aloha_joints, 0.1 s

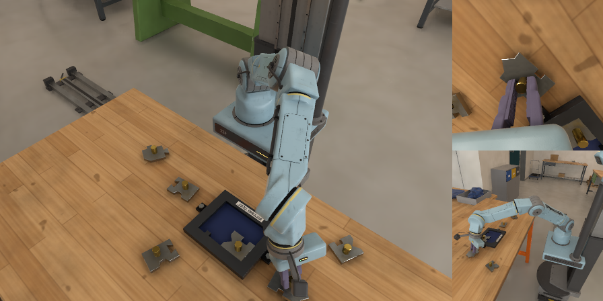R joints -52 52 -26 59 15 66 125, 589 482 33, 16 29 -94, 87 -50 0, 15. Torso joints 404. Base. Camera 886 582 714, -52 -46 -72, -65 76 -1
[-0.906, 0.912, -0.452, 1.032, 0.265, 1.160, 2.184, 0.21, 0.404, 0.000, 0.000, 0.000]

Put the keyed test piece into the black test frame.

[-0.901, 0.876, -0.465, 1.024, 0.236, 1.213, 2.177, 0.00, 0.404, 0.000, 0.000, 0.000]
